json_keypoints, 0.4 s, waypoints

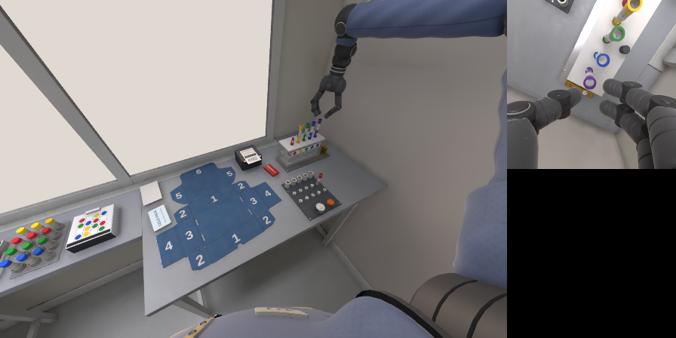R 878 -475 267, 0 6 -100, 72 69 4, 24, tips 0 -24 176, 15 24 178, -15 22 178. Base. Camera 137 -21 668, 70 -10 -71, -14 -99 -1
{"arm": {"points": [877.2, -481.4, 387.2, 861.7, -489.7, 266.5, 893.4, -459.4, 268.3], "thumb": [0.0, -23.8, 176.1], "index": [15.2, 23.6, 177.8], "middle": [-15.2, 21.5, 177.9]}, "base": [0.0, 0.0, 0.000]}

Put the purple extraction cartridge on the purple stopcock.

{"arm": {"points": [897.5, -440.9, 389.4, 872.4, -465.0, 272.4, 904.7, -434.2, 267.7], "thumb": [0.0, -24.5, 176.3], "index": [15.2, 23.8, 177.8], "middle": [-15.2, 22.4, 178.2]}, "base": [0.0, 0.0, -0.001]}
